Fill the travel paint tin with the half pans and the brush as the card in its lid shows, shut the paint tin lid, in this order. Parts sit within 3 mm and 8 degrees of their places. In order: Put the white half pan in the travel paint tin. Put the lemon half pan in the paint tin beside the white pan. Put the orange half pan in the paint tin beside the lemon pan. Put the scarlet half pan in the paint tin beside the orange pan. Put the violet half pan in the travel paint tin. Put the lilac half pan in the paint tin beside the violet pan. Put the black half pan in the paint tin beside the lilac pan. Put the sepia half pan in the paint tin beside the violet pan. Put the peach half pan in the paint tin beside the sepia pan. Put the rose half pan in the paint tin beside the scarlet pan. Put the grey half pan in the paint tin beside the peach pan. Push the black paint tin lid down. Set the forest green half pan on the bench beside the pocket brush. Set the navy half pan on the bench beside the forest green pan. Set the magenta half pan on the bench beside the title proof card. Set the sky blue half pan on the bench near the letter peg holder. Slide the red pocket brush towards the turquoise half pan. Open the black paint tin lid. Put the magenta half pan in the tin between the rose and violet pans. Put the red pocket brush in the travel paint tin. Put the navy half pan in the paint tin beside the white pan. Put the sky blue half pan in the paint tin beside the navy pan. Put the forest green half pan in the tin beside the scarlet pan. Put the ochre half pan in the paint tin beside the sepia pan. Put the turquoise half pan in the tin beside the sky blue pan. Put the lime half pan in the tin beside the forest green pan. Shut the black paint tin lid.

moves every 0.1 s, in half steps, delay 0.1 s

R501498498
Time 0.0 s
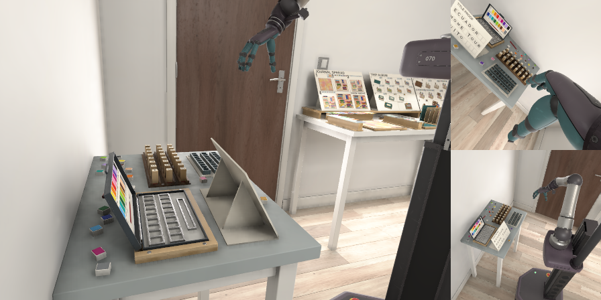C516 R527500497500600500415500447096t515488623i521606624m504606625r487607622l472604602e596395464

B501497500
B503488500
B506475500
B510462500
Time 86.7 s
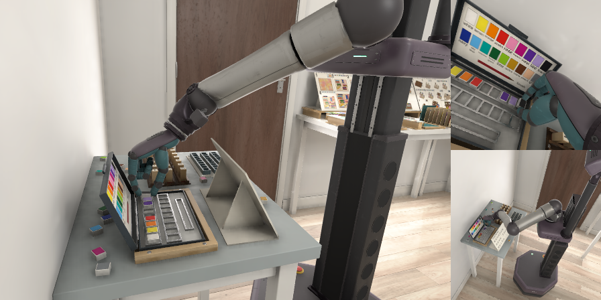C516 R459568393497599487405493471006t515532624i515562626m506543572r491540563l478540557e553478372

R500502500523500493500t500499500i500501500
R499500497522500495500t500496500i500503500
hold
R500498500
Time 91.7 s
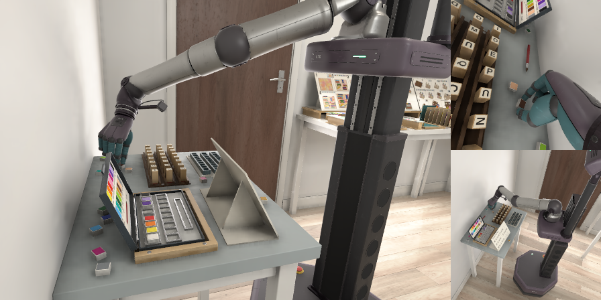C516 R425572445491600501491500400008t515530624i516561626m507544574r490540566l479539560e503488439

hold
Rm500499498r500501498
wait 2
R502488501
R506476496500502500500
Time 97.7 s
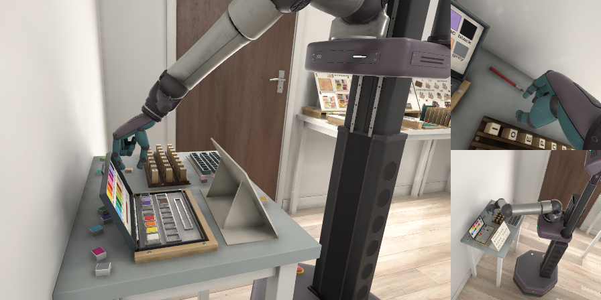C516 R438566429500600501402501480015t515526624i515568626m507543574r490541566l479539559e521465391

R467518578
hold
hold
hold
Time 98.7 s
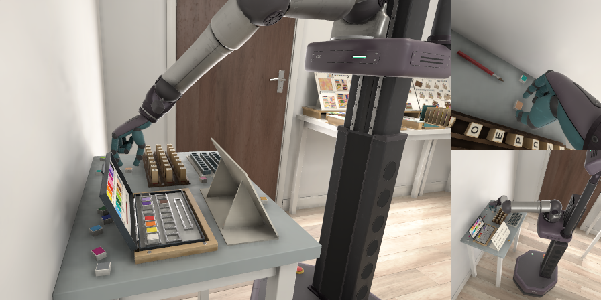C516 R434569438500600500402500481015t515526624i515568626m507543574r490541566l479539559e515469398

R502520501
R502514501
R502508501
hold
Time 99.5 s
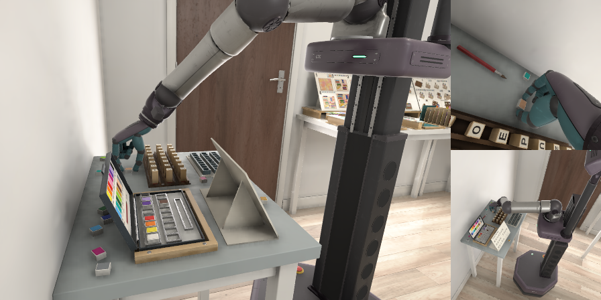C516 R434572438500600500402500481010t515529624i515564626m507543574r490541566l479539559e515471399

Rt500504500i501493500
Rt500502499i501496498m499500499r500500499
Ri500497498m500500498r500500498l500500499
Rt500502499
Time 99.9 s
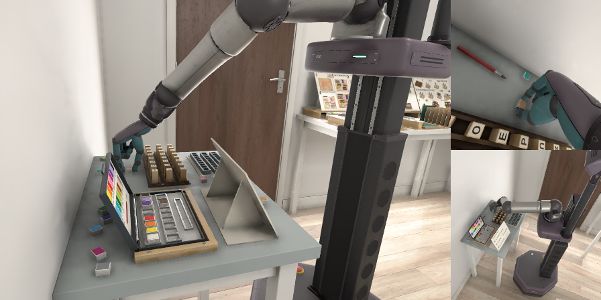C516 R434572438500600500402500481007t515530625i516561627m507543574r490541566l479539559e515471399

Rm500500498r500500498l500500498
hold
hold
R500488500
R504476497
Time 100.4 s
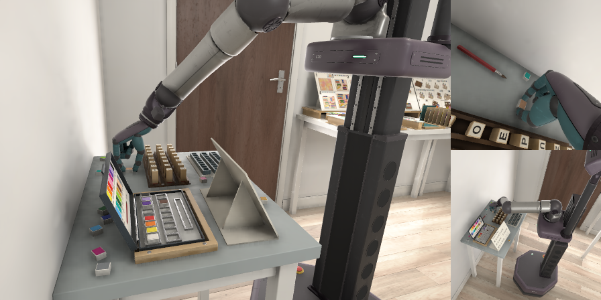C516 R434572438500600500402500481008t515529624i515561625m506544572r490540564l478539557e515471399

R516464472497498501500
R534460443497496501500
R551460411495494502500e555464431
R563462391492492503500e568466424
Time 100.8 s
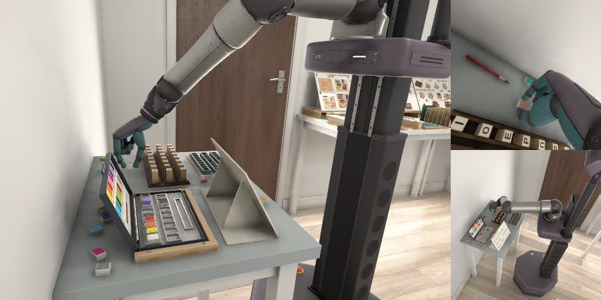C516 R437566431499600499402499480008t515529624i515561625m506544572r490540564l478539557e519466393

R573466380492490503500e581466419
R580470379489490504500
R586478379490490502500
R591486384490490502500
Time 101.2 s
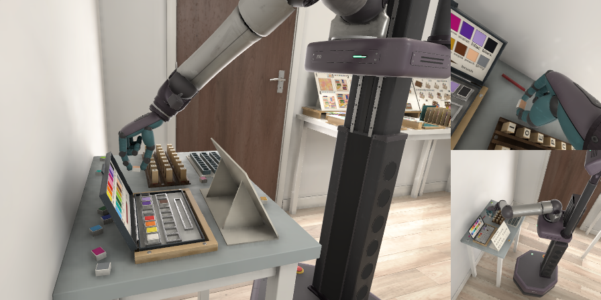C516 R449562412497600494403496475008t515529624i515561625m506544572r490540564l478539557e532461380

R592500391490490502500
R589512403490490502500
R578530420490490502500
R563540437
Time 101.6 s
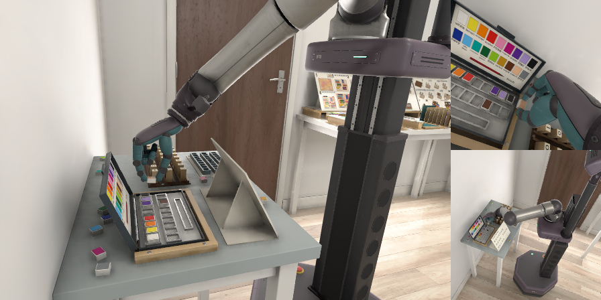C516 R463563395496599488405493470008t515529624i515561625m506544572r490540564l478539557e545460372

R541534460495494502500
hold
hold
hold
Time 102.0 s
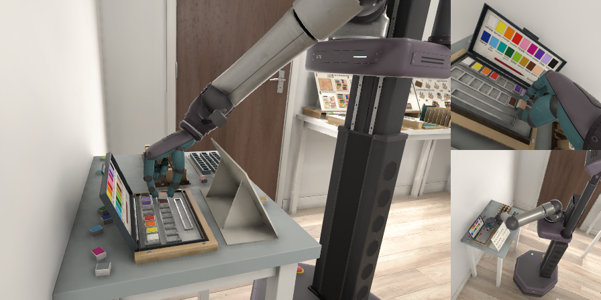C516 R468567390496599486406492468008t515529624i515561625m506544572r490540564l478539557e550463370

hold
R500504500500502500500
R499508502503504499500
R501508503504504500500
R502506505508502497500t501502500i500499500
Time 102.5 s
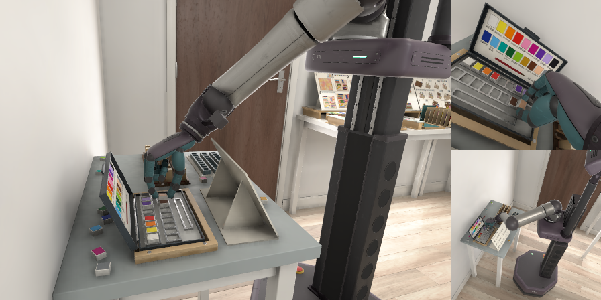C516 R468568390496599487405492469008t515529624i515561625m506544572r490540564l478539557e550463370

R501504503517500497500t500501500
R500502500523500493500t500499500i500501500
R499500497522500495500t500496500i500503500
R501498498515500496500
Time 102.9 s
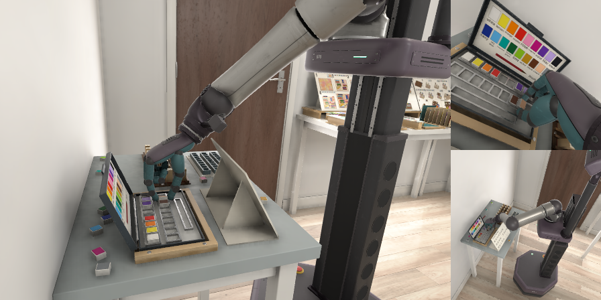C516 R468569390498600496405497469009t515529625i515562626m506544572r490540564l478539557e551461370

hold
R504498502t500499500
R503496504i499502500
R503494504
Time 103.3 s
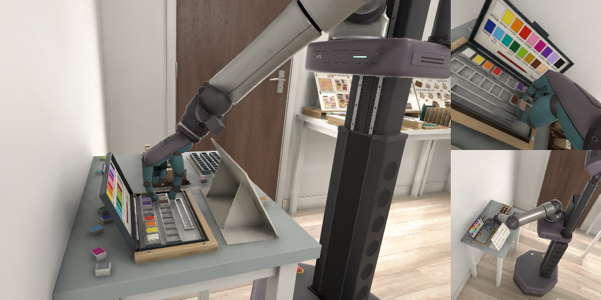C516 R468569390499600501405500468011t515527624i516563626m506544572r490540564l478539557e551459369

R503492504
Ri500502500
Rm500500501r500500501l500500501
Rt500501500m500500502r500500502l500500502
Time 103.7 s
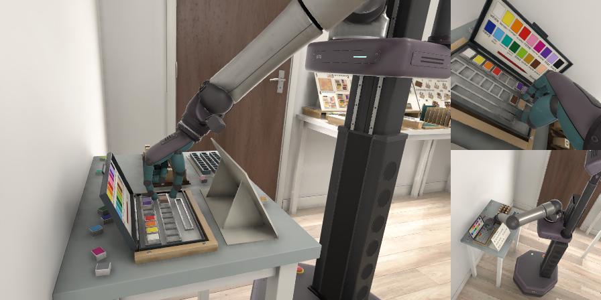C516 R468568390499600501405500468013t515527624i515565626m506544572r490540564l478539557e552459369

hold
hold
R501488503
R502478505500502500500t500499500
R504466524498516499500
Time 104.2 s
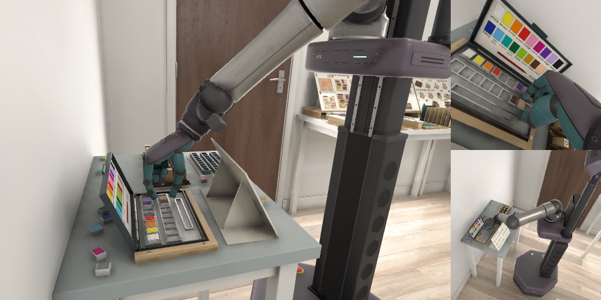C516 R468567390499600501405500469012t515528624i515566626m506543574r490540565l478539559e552458369

R508462548494532499500
R511464574490550497500
R518468593487564498500
R522472603485572499500e496476503
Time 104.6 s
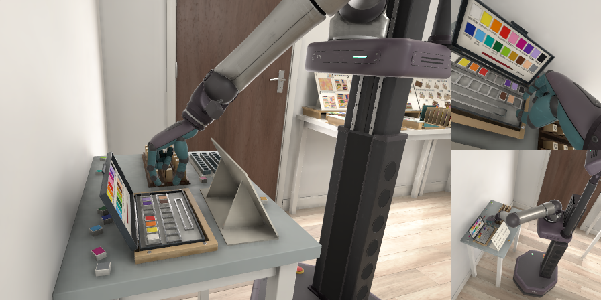C516 R470561399500600496400499490013t515527624i515566626m506543574r490540565l478539559e551451370

R528478609484578501500e514494493
R533484607485580504500e525514490
R538490602484582506500e530524488
R545498592486584507500e538530485
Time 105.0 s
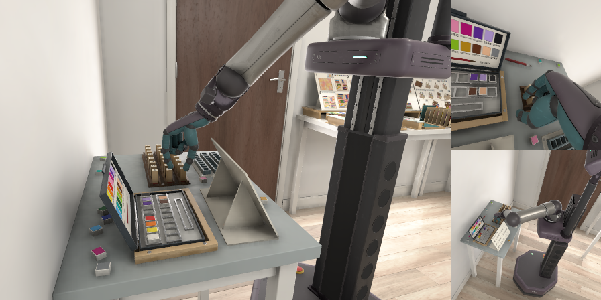C516 R474558415495599489406499533013t515527624i515566626m506543574r490540566l478539559e553452369

R548508581487584509500e537528487
R552524563490582511500e536526486
R555538548492578512500e528520491
R553548528494570513500
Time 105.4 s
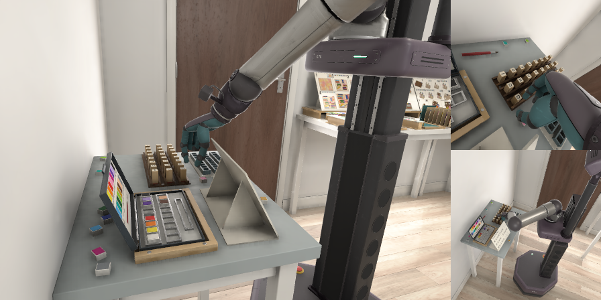C516 R482561426485598487429498571013t515527624i515566626m506543574r490540565l478539559e559456367

R549550514497558512500
R533538505497540510500
R519522502
hold
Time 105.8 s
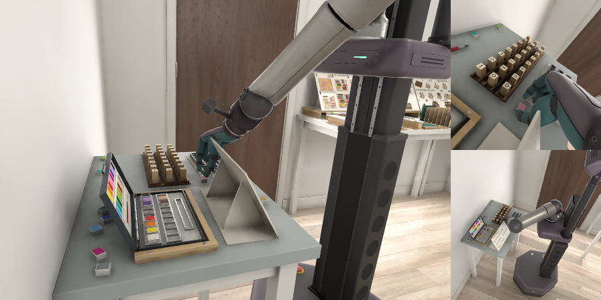C516 R487567427476597490449496586013t515527624i515566626m506543574r490540566l478539559e561457366

hold
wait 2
R501508503500504500500
R503516504500508500500
R503522504
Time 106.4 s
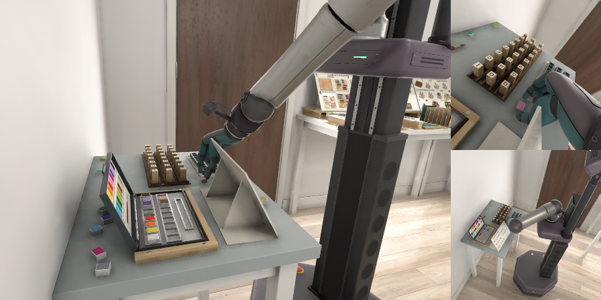C516 R488568428475596491452496587013t515527624i515566626m506543574r490540566l478539559e560458367

R503520504500506500500
R504516502
R503510499
hold
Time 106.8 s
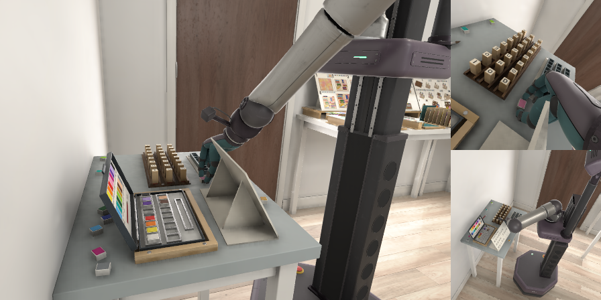C516 R488572428475596492454496589013t515527624i515566626m506543574r490540566l478539559e559459367

hold
R502500501
Rt500505500i500494500
hold
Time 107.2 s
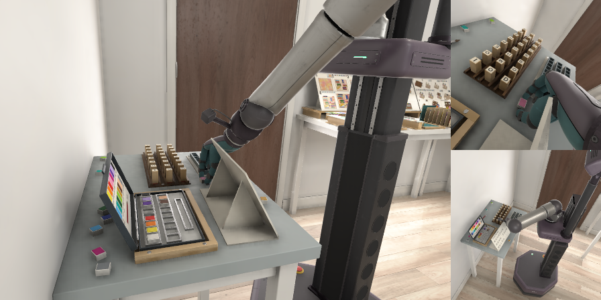C516 R488572427475596492455496589013t515527624i515566626m506543574r490540566l478539559e559459367

Ri501494500
R501502503t500502500i501496500
Ri501497499l501500500
Ri500497499m500500499r500500499l501500499
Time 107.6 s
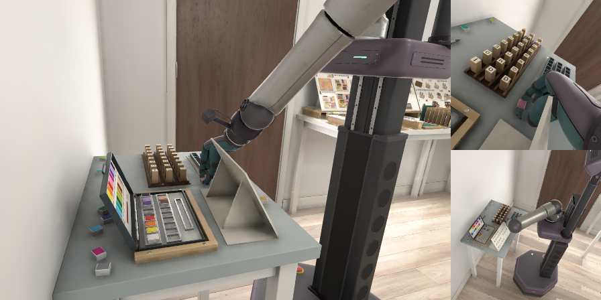C516 R489572427475596492455496589008t515530625i516561626m506543574r490540566l478539559e559459367

R499502502m500500498r500500498
Ri500498499
Rl500500499
hold
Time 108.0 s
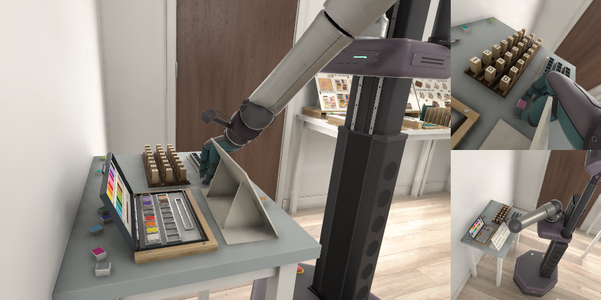C516 R488572427475596492455496589008t515530625i516561626m506544572r490540564l479539558e559459367

hold
R501490503
R496474503
R479444512
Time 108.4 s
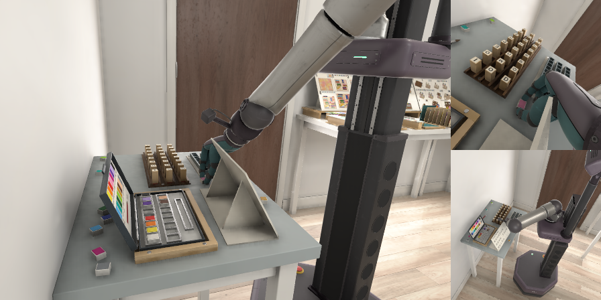C516 R488572427475597492455496589008t515530625i516561625m506544572r490540564l479539558e559458367

R455418516
R422412509504500502500e424398534
R403422498505500503500e411398546
R418448492507500503500e427426542
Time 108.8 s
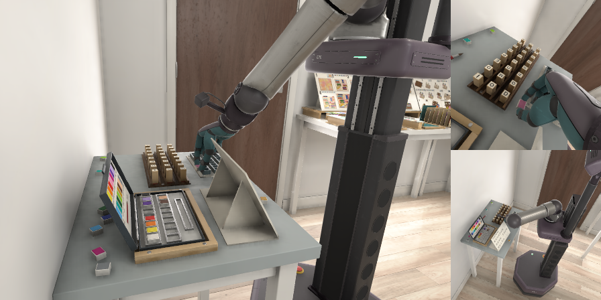C516 R481560428475597492455495589008t515530625i516561625m506544572r490540564l479539558e549444371

R449470496
hold
hold
hold
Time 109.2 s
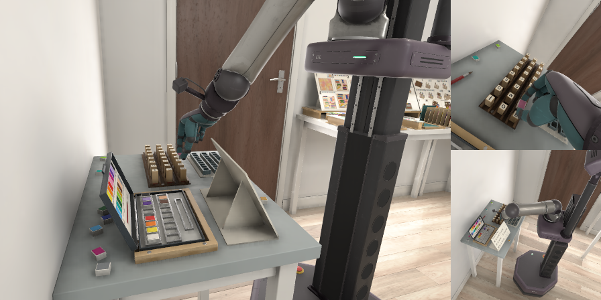C516 R473555427474596495455492589008t515530625i516561625m506544572r490540564l479539558e544439374

hold
hold
Re494494504
Re483486512
Re473478520
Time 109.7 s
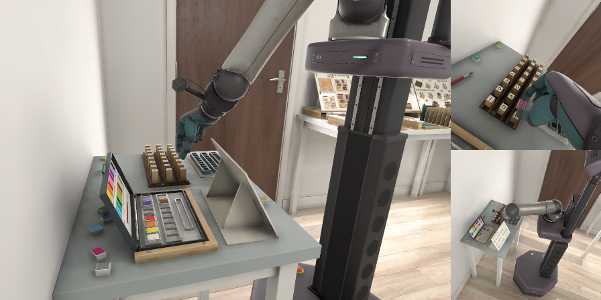C516 R473555427474596495455492589008t515530625i516561625m506544572r490540564l479539558e543438375

Re465470527
Re456464537
Re447460546
Re436454560
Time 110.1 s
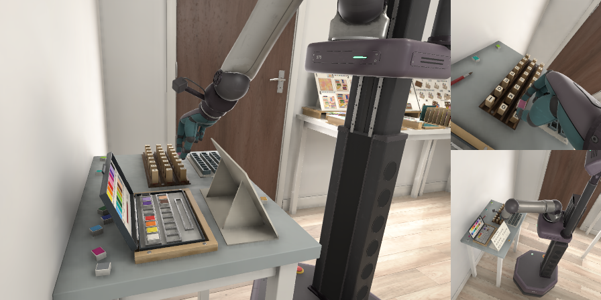C516 R473555428474596495455492589008t515530625i516561625m506544572r490540564l479539558e537433380

Re428452572
Re422452585
Re419458594
Re426462595
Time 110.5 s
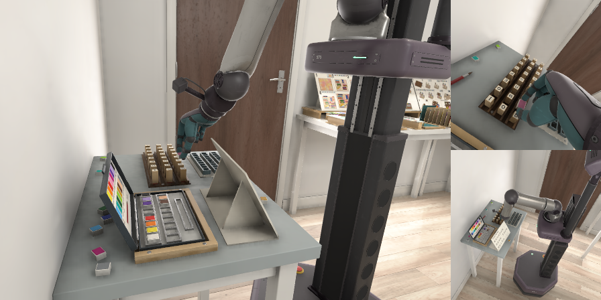C516 R473555428474596496455492589008t515530625i516561625m506544572r490540564l479539558e529428388

Re445478573
hold
hold
hold
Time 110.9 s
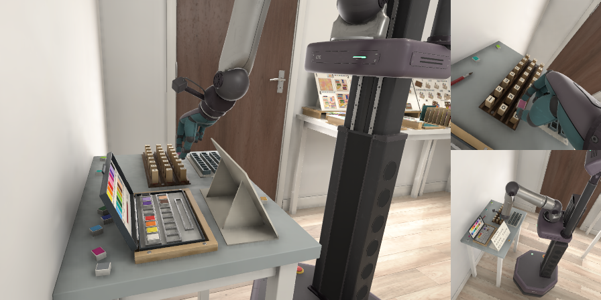C516 R472555428474596495455492589008t515530625i516561625m506544572r490540564l479539558e519423400

hold
hold
R499502479499484502500
R494504457498466504500
R492508429498446504500
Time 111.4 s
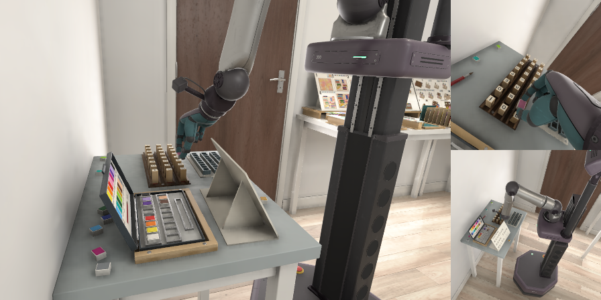C516 R472555426474596494452492587008t515530625i516561625m506544572r490540564l479539558e520423399

R490510415497432505500
R488512404497424505500
R486514396495418506500
R486516391493416505500
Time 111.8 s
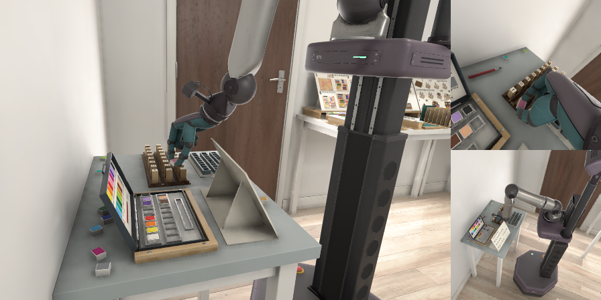C516 R470557412475596484424491565008t515530625i516561625m506544572r490540564l479539558e521426397

R485518388493412505500
R485522388491412505500
R484522390491412505500
R482526394491416505500
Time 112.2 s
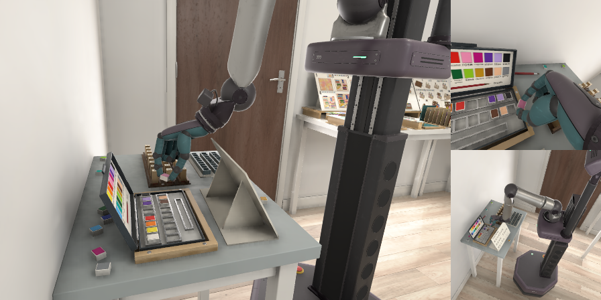C516 R468560394484594471403490524008t515530625i516561625m506544572r490540564l479539558e515429402

R484526399491420505500
R485528411492428503500
R485528424493438501500
R488520450495458502500
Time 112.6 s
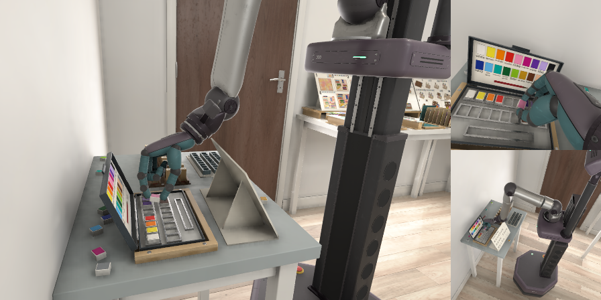C516 R466565378496593463402489482008t515530625i516561625m506544572r490540564l479539558e509436410

R492510474496476500500
R497502492
hold
hold
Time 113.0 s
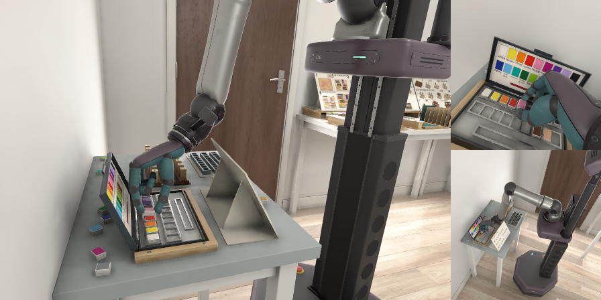C516 R465567373502592461406489469008t515530625i516561625m506544572r490540564l479539558e506438413

hold
R499504502501502498500
R498508504503502495500
R499508506505502494500
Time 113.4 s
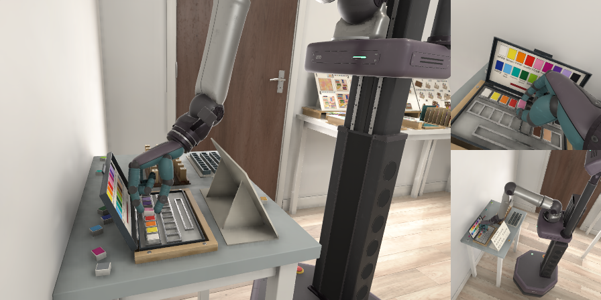C516 R465567373502592461406489469008t515530625i516561625m506544572r490540564l479539558e506439413

R501506507510502494500i500499500m500500499
R501502503518500495500t500501500m500500499
R501500498523500493500t500499500i500501500m500500501
R500498496522500495500t500496500i500503500m500500501
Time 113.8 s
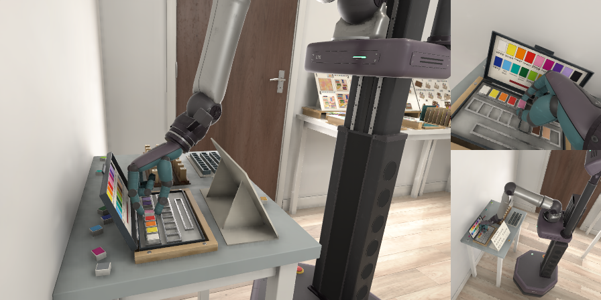C516 R465569374505595468405495469008t515529625i516561626m506544572r490540564l479539558e508437411

R501498498516500494500
Ri500503500
R502496501t500495500i499504500
R504494502t500495500
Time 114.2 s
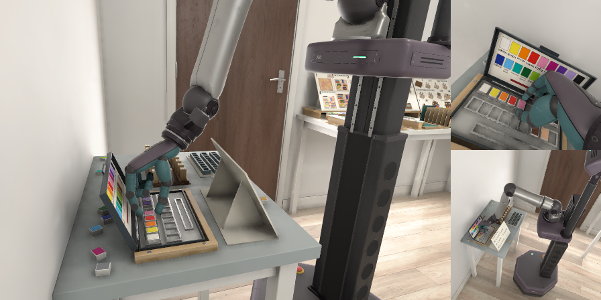C516 R465568373508597475405500469011t515528624i516564625m506544573r490540564l479539558e510435408

R504492502t500494500i499504500
Ri500504500
Rt500501500i500502500r500500501l500500501
Ri500501500m500500501
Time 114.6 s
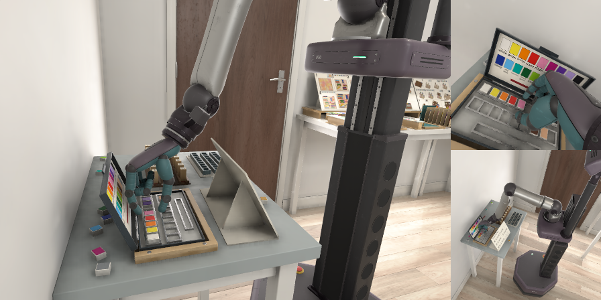C516 R465568374508597475405500469018t515522624i515568625m506544573r490540564l479539558e510435408

Rt500503500i500499500r500500502l500500502
hold
Rm500500501
R502496501t500501500
R502488501
R504472497502500501500t499500500i500501500
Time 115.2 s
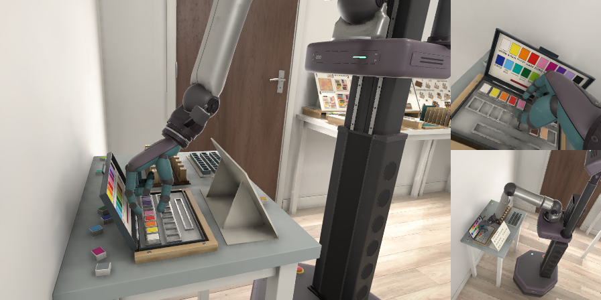C516 R465567373508597475405500469015t515526624i515567625m507544574r490540566l478539560e510434408

R507440477509500504500
R510410452516500508500
R509390425528500511500
R505384407533500514500
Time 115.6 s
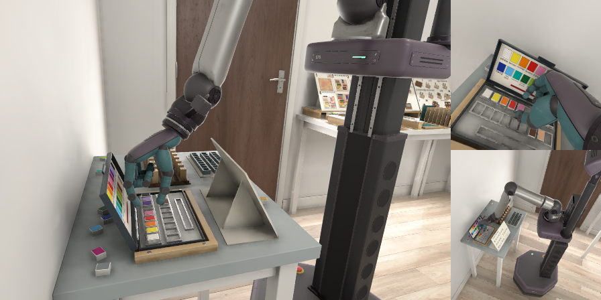C516 R465561371506597479405499469015t515526624i515568625m507544574r490540566l478539560e515428404

R499390391538500514500
R492404377541500515500
R483434368544500514500
R478472365544500514500
